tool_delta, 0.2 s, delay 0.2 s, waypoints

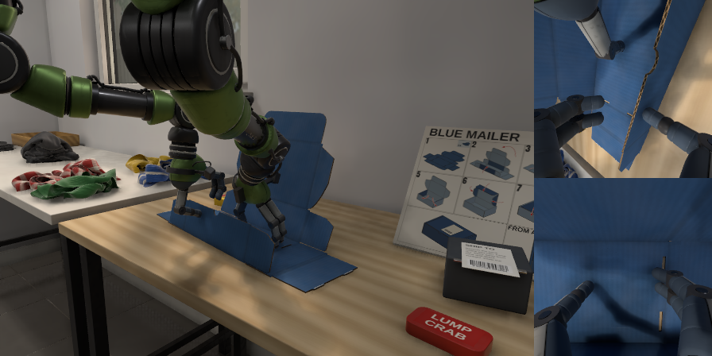R -11 309 828, 19 97 16, 73 -3 -68, 82, tips 0 -49 146, 12 47 147, -12 52 146. L -139 260 880, 35 86 38, -57 52 -64, 46, tips 0 33 130, 12 -30 131, -12 -31 130. Base. Camera 330, 0 21 98, 100 -1 0

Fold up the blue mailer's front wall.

R492505511498499499485t500507500i500500500m500497501 L507529477496499500499t500499500i500500500m500500500 B500500500
